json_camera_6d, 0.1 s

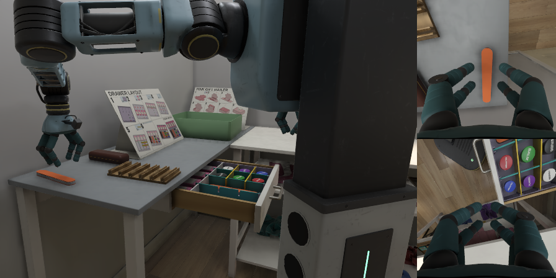R 298 -33 953, -2 98 21, -78 -14 61, 13, tips 18 -15 131, 19 15 131, -19 15 131, -19 -15 131. L -433 59 780, -2 98 21, -49 18 -86, 40, tips 19 28 131, 19 -28 131, -19 -28 131, -19 28 131. Base. Camera 384, 2 -98 -21
{"right": {"position": [0.298, -0.033, 0.953], "rotation": [-0.626, 0.154, -0.764, -0.780, -0.143, 0.610], "gripper": 0.013, "thumb": [0.018, -0.015, 0.131], "index": [0.019, 0.015, 0.131], "middle": [-0.019, 0.015, 0.131], "ring": [-0.019, -0.015, 0.131]}, "left": {"position": [-0.433, 0.059, 0.780], "rotation": [0.874, 0.120, -0.471, -0.486, 0.176, -0.856], "gripper": 0.040, "thumb": [0.019, 0.028, 0.131], "index": [0.019, -0.028, 0.131], "middle": [-0.019, -0.028, 0.131], "ring": [-0.019, 0.028, 0.131]}, "base": [0.000, 0.000, 0.000]}

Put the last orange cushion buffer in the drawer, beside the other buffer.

{"right": {"position": [0.298, -0.033, 0.953], "rotation": [-0.626, 0.153, -0.765, -0.779, -0.143, 0.610], "gripper": 0.014, "thumb": [0.018, -0.015, 0.131], "index": [0.019, 0.015, 0.131], "middle": [-0.019, 0.015, 0.131], "ring": [-0.019, -0.015, 0.131]}, "left": {"position": [-0.433, 0.075, 0.783], "rotation": [0.874, 0.119, -0.471, -0.486, 0.176, -0.856], "gripper": 0.040, "thumb": [0.019, 0.028, 0.131], "index": [0.019, -0.028, 0.131], "middle": [-0.019, -0.028, 0.131], "ring": [-0.019, 0.028, 0.131]}, "base": [0.000, 0.000, 0.000]}
